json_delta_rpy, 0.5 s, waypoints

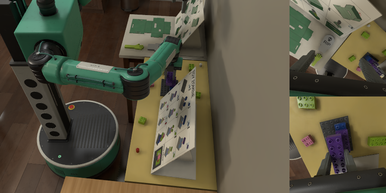R 611 -63 106, 0 -1 -100, 99 -14 1, 31. L 665 272 324, -1 0 -100, 35 -94 0, 110. Camera 486 -1036 1061, 0 66 -75, 100 0 0

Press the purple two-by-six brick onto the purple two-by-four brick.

{"right": {"position": {"x": 22.0, "y": 14.1, "z": -10.0}, "rotation": {"roll": 0.4, "pitch": -0.5, "yaw": 2.1}, "grip": 0.19}, "left": {"position": {"x": -0.2, "y": 0.2, "z": 0.5}, "rotation": {"roll": 0.0, "pitch": -0.1, "yaw": -0.5}}}
